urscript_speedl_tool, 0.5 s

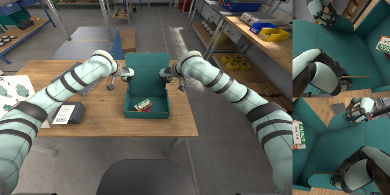R 99 402 418, 16 93 33, -89 -1 46, 0, tips 13 26 104, 17 36 103, 3 39 104. L -94 403 422, -14 93 34, -91 2 -42, 0, tips 12 -25 104, 18 -35 103, 3 -39 104. Base. Head 0 48. Camera 1407, 0 80 61, 100 0 0

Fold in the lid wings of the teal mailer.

speedl(in_tool([0.064, -0.029, 0.012, -0.24, -0.50, 0.05]), a=5) # right
rq_move(255) # right
set_thumb([-0.001, 0.004, -0.002]) # right
set_index([0.000, -0.004, -0.002]) # right
set_middle([0.001, -0.003, 0.000]) # right
speedl(in_tool([0.064, 0.028, 0.013, 0.23, -0.50, -0.05]), a=5) # left
rq_move(255) # left
set_thumb([0.002, -0.011, -0.003]) # left
set_index([0.000, 0.006, -0.002]) # left
set_middle([0.001, 0.005, -0.001]) # left
set_base([0.000, 0.000, 0.000])
set_head([0.00, 0.00])
